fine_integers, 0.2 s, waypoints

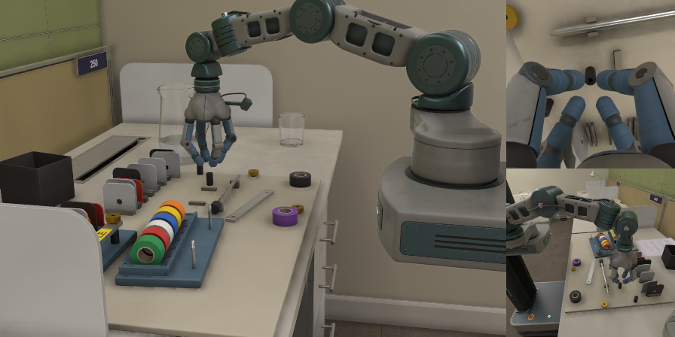R 592 -322 80, 0 0 -100, 78 63 0, 26, tips 0 -22 157, 22 0 157, 0 23 158, -22 0 157. Base. Camera 138 1038 480, 24 -93 -29, -97 -24 -1
59180,-32209,8043,-13481,-28358,-42,2601,0,-2221,15722,2206,0,15721,0,2280,15762,-2220,0,15716,0,0,0

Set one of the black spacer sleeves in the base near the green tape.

59279,-32236,6634,-13498,-28358,-25,2610,0,-2204,15698,2246,0,15737,0,2255,15706,-2257,0,15731,1,0,0
